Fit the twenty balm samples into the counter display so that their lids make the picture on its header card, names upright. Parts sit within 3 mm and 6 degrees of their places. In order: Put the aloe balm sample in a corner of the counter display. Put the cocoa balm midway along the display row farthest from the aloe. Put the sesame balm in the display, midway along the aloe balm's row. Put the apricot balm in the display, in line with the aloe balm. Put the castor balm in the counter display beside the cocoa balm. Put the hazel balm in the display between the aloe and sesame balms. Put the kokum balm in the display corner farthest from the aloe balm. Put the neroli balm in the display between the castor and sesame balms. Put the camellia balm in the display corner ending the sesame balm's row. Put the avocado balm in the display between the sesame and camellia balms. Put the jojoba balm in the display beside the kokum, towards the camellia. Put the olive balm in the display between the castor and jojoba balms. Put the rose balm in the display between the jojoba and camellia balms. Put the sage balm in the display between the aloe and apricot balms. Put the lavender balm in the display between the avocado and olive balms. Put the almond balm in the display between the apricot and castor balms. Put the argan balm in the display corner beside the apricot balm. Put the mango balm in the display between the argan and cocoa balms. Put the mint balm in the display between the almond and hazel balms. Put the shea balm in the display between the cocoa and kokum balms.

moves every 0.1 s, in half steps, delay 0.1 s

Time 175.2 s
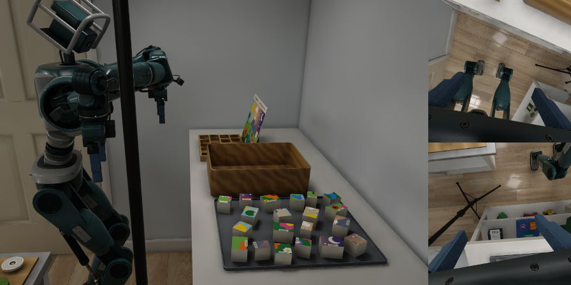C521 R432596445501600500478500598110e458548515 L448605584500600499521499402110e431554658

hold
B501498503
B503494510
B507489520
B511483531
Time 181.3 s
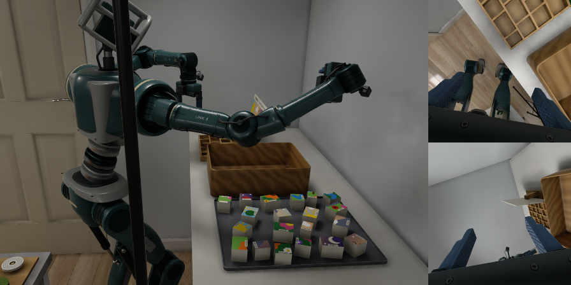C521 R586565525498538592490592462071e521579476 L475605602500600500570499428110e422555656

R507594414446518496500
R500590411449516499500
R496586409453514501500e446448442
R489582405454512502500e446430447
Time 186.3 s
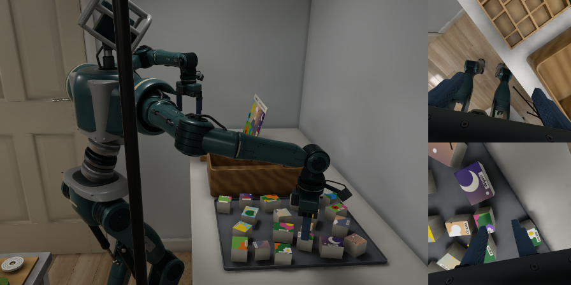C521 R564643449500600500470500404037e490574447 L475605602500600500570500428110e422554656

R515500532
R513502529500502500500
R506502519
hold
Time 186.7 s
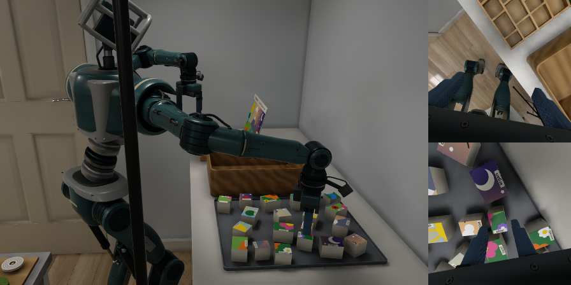C521 R566643456500600500469500405037e492574449 L475605602500600500570500428110e422554656

hold
hold
R499516497
R499532497500502500500e500510500
R498538499
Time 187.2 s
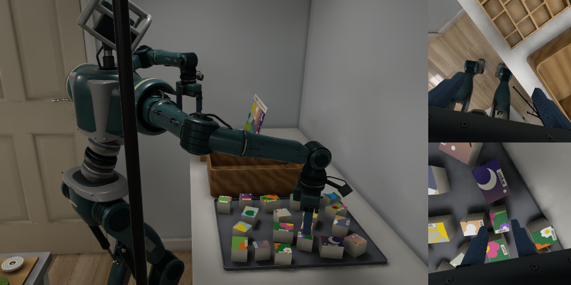C521 R566645456500600500469500405037e493574449 L475605602500600500570499428110e422554656

R500534500
R500526500
R500516500
hold
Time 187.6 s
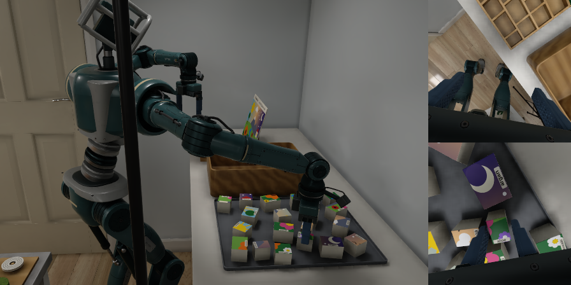C521 R566652456500600500468500405037e494575450 L475605602500600500570499428110e422554656

hold
R500500500500500500489
hold
hold
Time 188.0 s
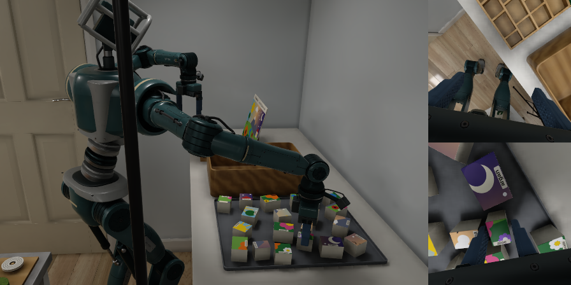C521 R566652456500600500468500405036e494575450 L475605602500600500570499428110e422554656

hold
hold
hold
R500476500 L494502508500498500500
R501448503 L488502514
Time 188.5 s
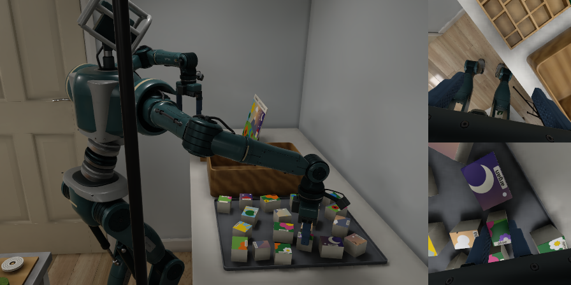C521 R566652456500600500468500405029e494575450 L475605602500600500570500428110e422554656

R497422519 L483504521500496500500
R492416538500498500500 L480504522500494500500
R487432567500496500500e487498494 L479504525500494500500
R482456591500494500500e498502499 L478504527500496500500
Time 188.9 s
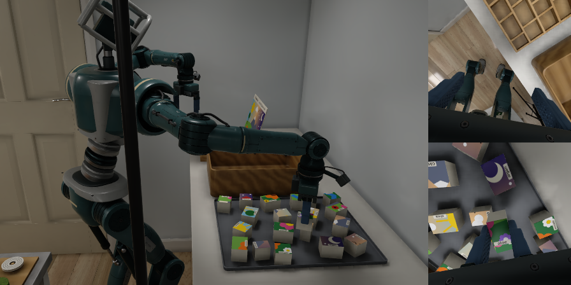C521 R565637461500600500469500405029e492573448 L472606606500600500572499431110e418555659

R477468605500492500500e505502503 L479504530500494500500
R472470607500492500500e511502505 L477506529500494500500
R468470605500492500500 L476506531500494500500
R466472604502494501500 L473506531500494500500
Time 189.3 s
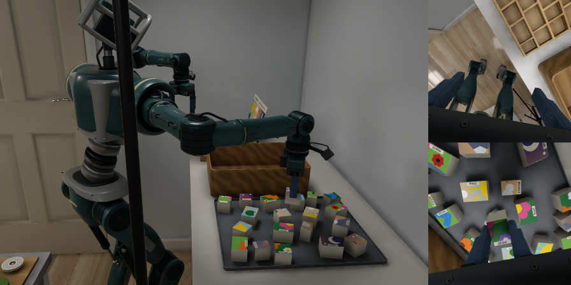C521 R560629483501600500474500403029e492574448 L467607612501600500575499434110e412556663

R463472602502494501500 L472506535500492500500
R461470601502494501500 L472506535499492502500
R457470601499492502500 L471506537499492502500
R455474600499492502500 L471506537502492501500
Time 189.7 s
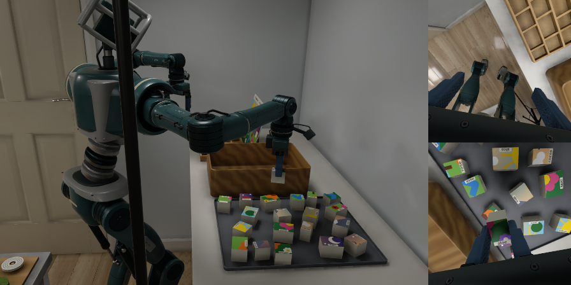C521 R552623504501600500479500402029e497573451 L461608620500600499578499438110e403557668

R453482599502492501500 L470506539502492501500
R451488599502494501500 L471506537500492500500
R449494600502494501500 L468506538500492500500
R448498601502492501500 L468508538500492500500
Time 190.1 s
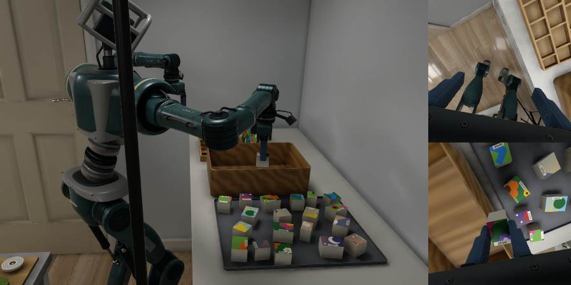C521 R540619528500600500485500401029e508574460 L454610629500600500583499444110e391560672

R446500600500492500500 L468508538500492500500
R447500599500494500500 L470506539500492500500
R445502598502494501500 L470506539500492500500e450504506
R443502597502494501500e552502584 L470506539500492500500e452500503
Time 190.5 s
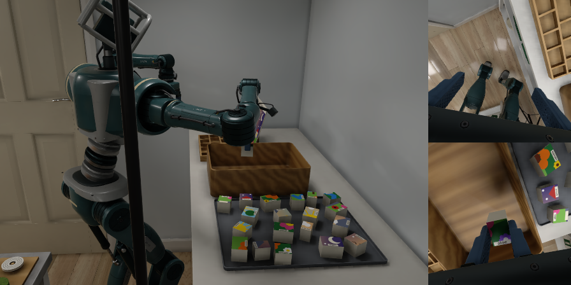C521 R530619546500600500489500401029e517576471 L448611636501600500585499448110e384562674

R443500597502492501500e548496593 L470506539500492500500e454506502
R443498597500492500500 L471506537500492500500
R443500597500494500500 L471506537500492500500
R443500597502494501500 L472506535500492500500
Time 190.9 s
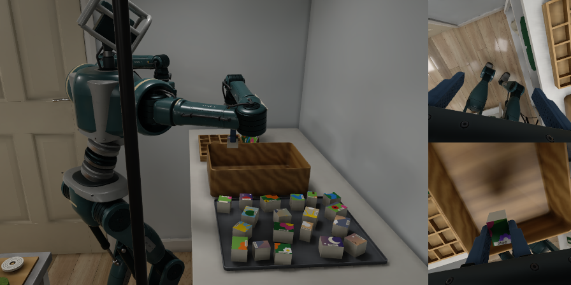C521 R518619567500600499495499400029e528576490 L442613644501600500588499453110e373563675

R445500598502492501500 L472506535499494502500
R445500598502492501500 L472506533499494502500
R445500598500494500500 L475506532500492500500
R447502599500494500500e494494615 L476506531502492501500
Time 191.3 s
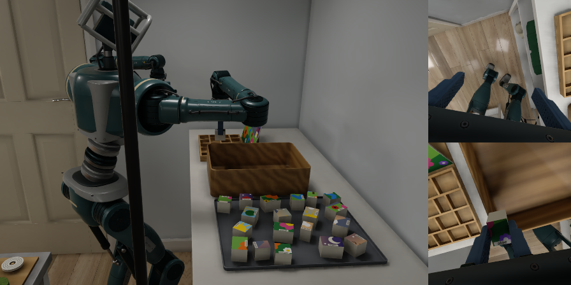C521 R505619590500600500500500400029e532577521 L435614652500600499591499458110e363566674

R450516596502492501500e486496605 L477504529502494501500
R457534586502492501500e481512589 L478504527500496500500
R468560565502494501500e482532563 L480504523500496500500
R480580541500494500500e486540538 L482504522500494500500
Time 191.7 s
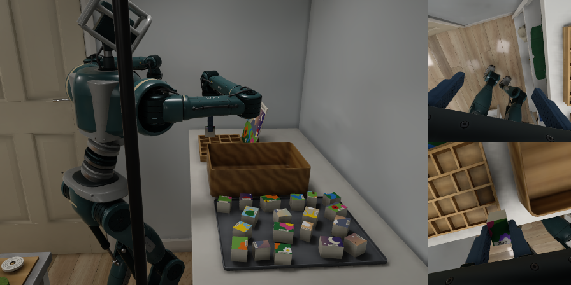C521 R496624606500600500505500400029e530577537 L431615657500600500592500461110e358567673

R488576523500494500500e491536518 L484504519
R493556514e495526511 L485504517500496500500
R496530507503498499500 L490502511
hold
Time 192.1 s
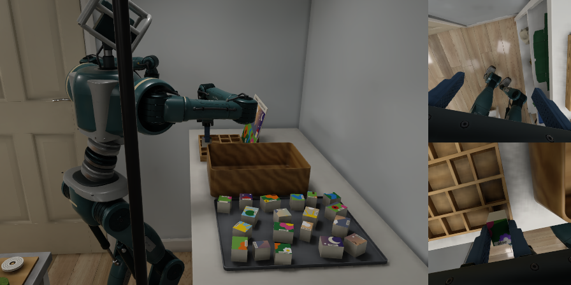C521 R493638611500600499508499400029e527584544 L428616661500600500593500465110e353568672

hold
hold
R500504496
R500510491500502500500
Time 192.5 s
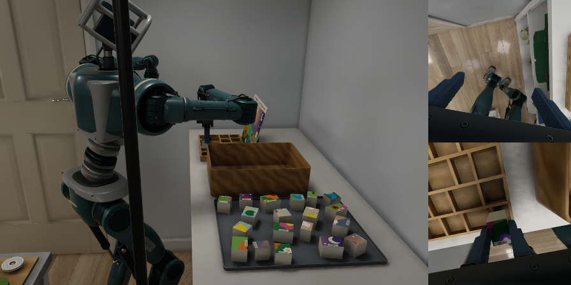C521 R494638611500600500508500400029e527585544 L428615662500600500593500465110e353568672

R500526491
R500536496
R500534500
R500528500
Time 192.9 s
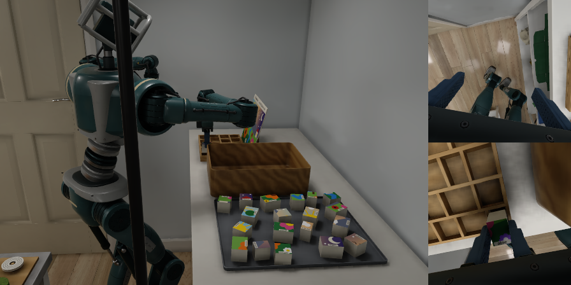C521 R494644610500600500507500400029e527587542 L428615662500600500593500464110e353568672

R500526500
R500526500
R500520500
R500512500
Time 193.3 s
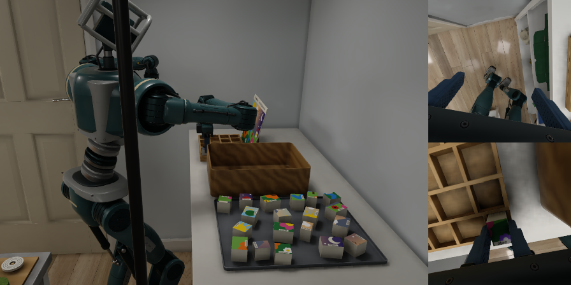C521 R494650610500600500507500400029e527590542 L428615662500600500593500464110e353568672

hold
hold
R500502500500500500509
hold
hold
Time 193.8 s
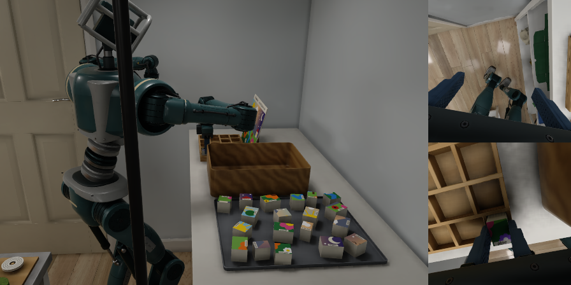C521 R494650610500600500507500400029e527590542 L428615662500600500593500464110e353568672

hold
hold
hold
R500474500
R501446498
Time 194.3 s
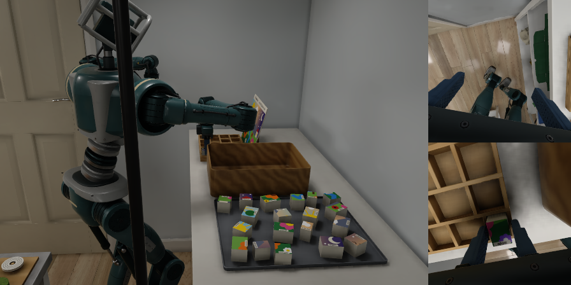C521 R494650610500600500507500400038e527591542 L428615662500600500593500464110e353568672

R505418494501492498500
R511404483499484497504
R520406465500482496500
R529422445500482496500
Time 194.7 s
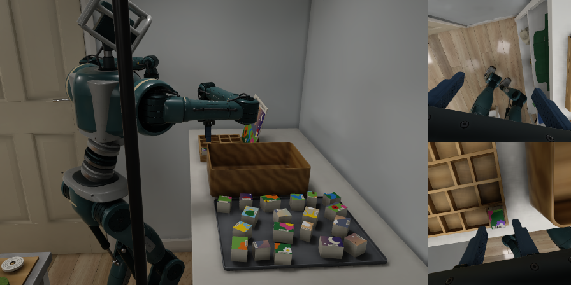C521 R495633607502600501514500401042e528583541 L428615662500600500593500464110e353568672

R542454425500480496500
R549482410500480496500
R552498403500480496500
R552500403500482496500e502494378
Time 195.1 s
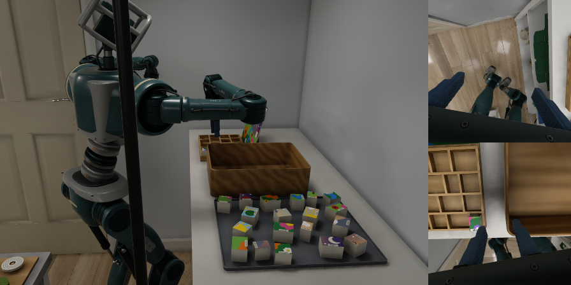C521 R504624591505600502528500404042e532578525 L428616662500600500593500464110e353568672

R552500403500482496500e491494377
R552500403500480496500e482494375
R552502403500480496500
R552500403500480496500
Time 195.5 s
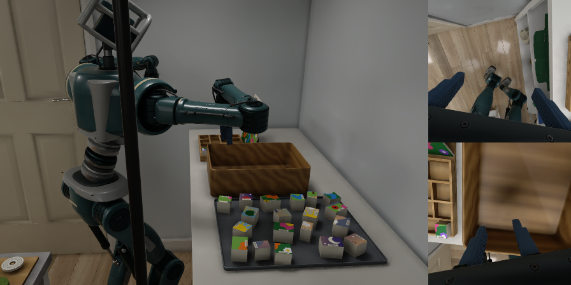C521 R515624570508600504542500409042e530577499 L428616662500600500593500464110e353568672

R552498403503480495500
R552500403502482496500
R552500403502482496500
R552500403500480496500
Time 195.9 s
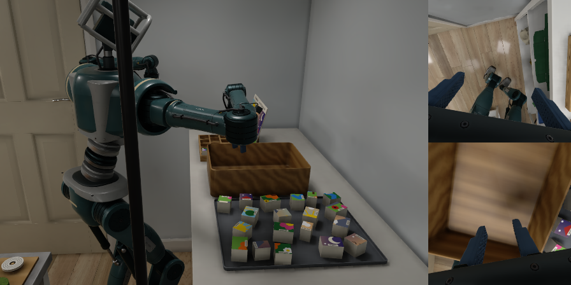C521 R526624550510599507554501416042e520576474 L428615662500600500593500464110e353568672

R552500403501480494500
R552500403502480496500
R552500403502480496500e427498439
R552502403502480496500
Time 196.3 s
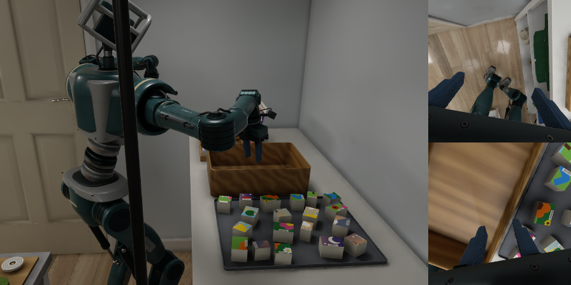C521 R537624529511599510565500424042e504574456 L428615662500600500593500464110e353568672

R551510405502480496500
R549520406502480496500
R550528409504480497500e456500476
R551532407504480497500e468504484
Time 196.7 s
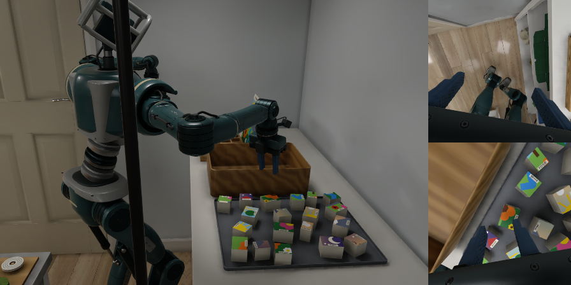C521 R549628507512598515576500436042e489574447 L428615662500600500593500464110e353568672

R550534409502480496500e477504488
R548534408502480496500e486506493
R547534409504480497500
R549532410504480497500
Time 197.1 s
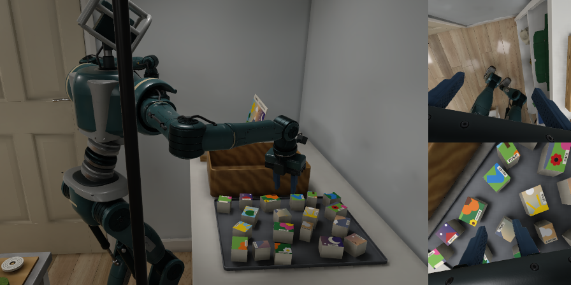C521 R559634490511598519584501446042e486574445 L428615662500600500593500464110e353568672

R547532414502480496500
R543530418502482496500
R535524435502486496500
R525516454501490498500e515510510
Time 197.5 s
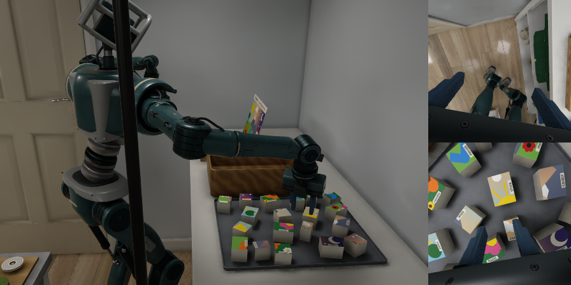C521 R568641472511597523590500457042e488575447 L428615662500600500593500464110e353568672

R512508477
R504502493500498500500
hold
hold
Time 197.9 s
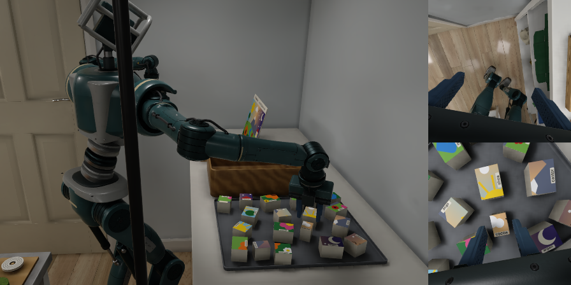C521 R570642468510597524592500460042e491577448 L428615662500600500593500464110e353569672

R499518502500502500500
R497534501
R498542499500502500500
R500538500500502500495
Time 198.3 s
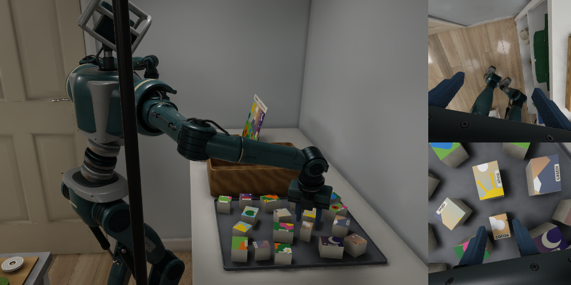C521 R570647468510597524591500459042e491577448 L428615662500600500593500464110e353568672

R500526500
R500516500
hold
hold
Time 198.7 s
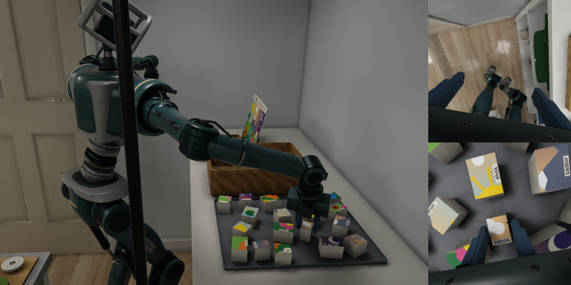C521 R570652468511597524591500459037e492577449 L428615662500600500593500464110e353568672

hold
R500500500500500500490
hold
R500502500
hold
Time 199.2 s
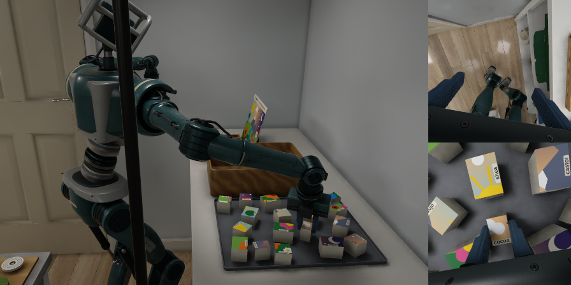C521 R570652468511597524591500459029e492577449 L428615662500600500593500464110e353568672

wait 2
R500476500
R500446504
R496420518500506500500e480494490
R492414538500512500500e480498490
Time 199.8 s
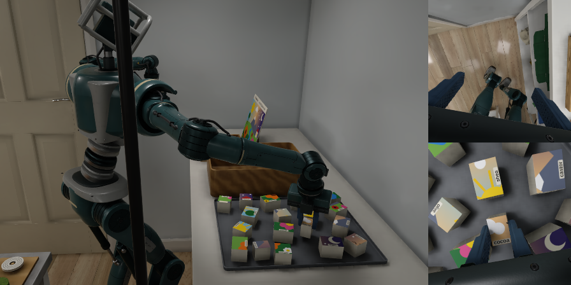C521 R570647468511597524591500459029e491576448 L428615662500600500593500464110e353569672

R488428565500518500500
R481448589500524500500
R477458600499526502500
R476460602497526501500
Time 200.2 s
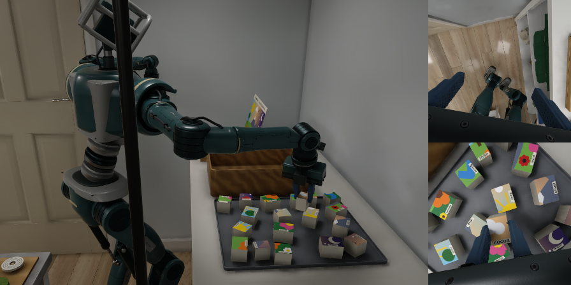C521 R567631484514597521584500446029e488574447 L428616662500600500593500465110e353568672

R478462603496526503500e529500514
R476464602495528506500e540504522
R476464602494528508500
R474466603493528510500
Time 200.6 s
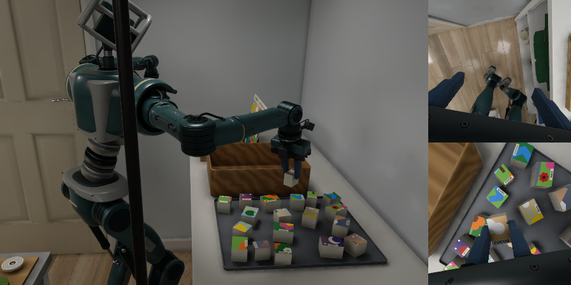C521 R562624502515598516574500432029e493574449 L428616662500600500593500464110e353568672

R473476605492526512500
R473488605492526512500
R472496607492528512500
R471498608494528513500
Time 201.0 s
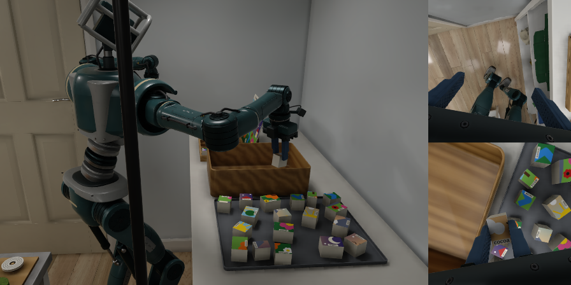C521 R556618527509599506557500418029e512575464 L428615662500600500593500464110e353568672

R473500609495526511500
R473502609496526509500e561502588
R473502609497526505500e552498588
R473500609502528501500e546498587
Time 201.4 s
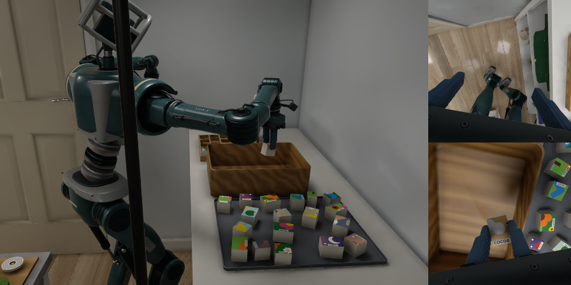C521 R550618550502600501541500409029e524576482 L428615662500600500593500464110e353568672

R475500610503528495500
R476498611504526491500
R479498610504526488500
R479500610504526487500
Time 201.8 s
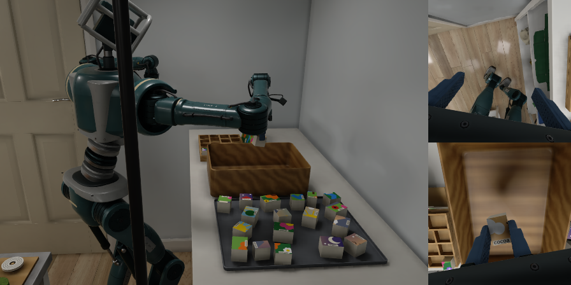C521 R545618571506600501525500403029e530576497 L428615662500600500593500464110e353568672

R479500610503522486500
R477500609503516486500
R477504609503510486500
R477508609503504486500
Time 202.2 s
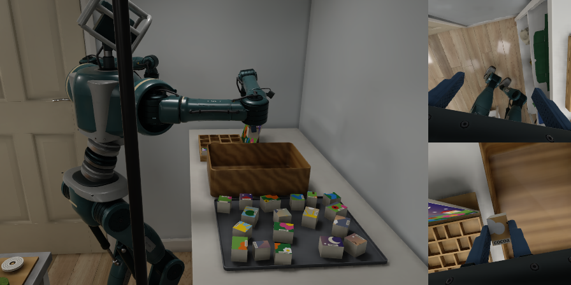C521 R540618594516599501509499400029e532576519 L428615662500600500593500464110e353568672

R479524606502500487500e483498601
R479540601503498490500
R478550598
R480556595502500496500
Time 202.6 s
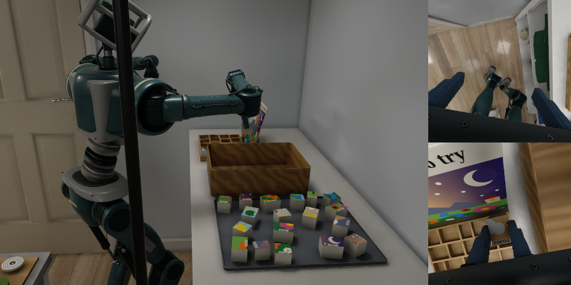C521 R535624619525597502507500400029e527577545 L428615662500600500593500464110e353568672

R480556590
R481552584
R484542568
R490532547
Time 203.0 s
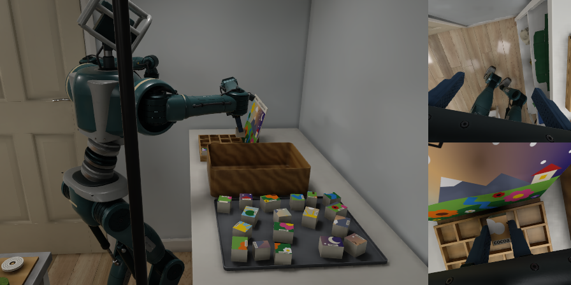C521 R531634635526597502507500400029e520581559 L428615662500600500593500464110e353568672

R496518522
hold
hold
hold
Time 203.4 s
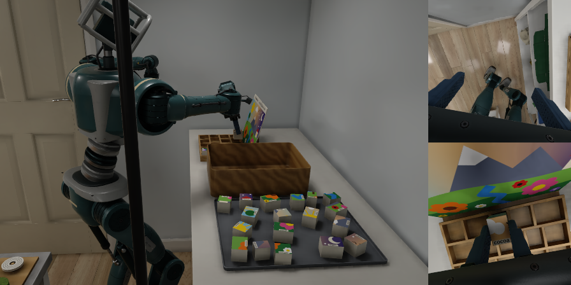C521 R530638642526597502507500400029e515583565 L428615662500600500593500464110e353568672

R499510502
R499520502
R499526502
R499526502
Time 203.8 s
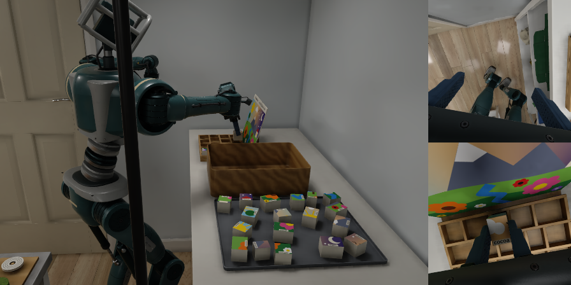C521 R529641642526597502507500400029e515585566 L428615662500600500593500464110e353568672

R500526500
R500524500
R500524500
R500524500
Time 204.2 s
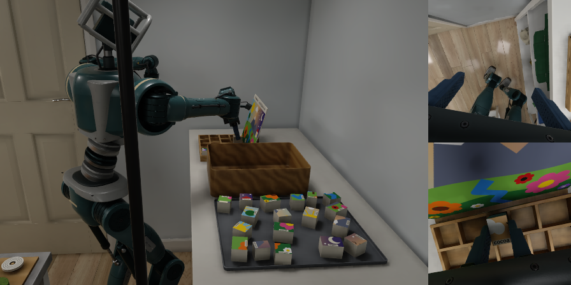C521 R529646642526597502507500400029e514587566 L428615662500600500593500464110e353568672

R500520500
R500514500
hold
hold
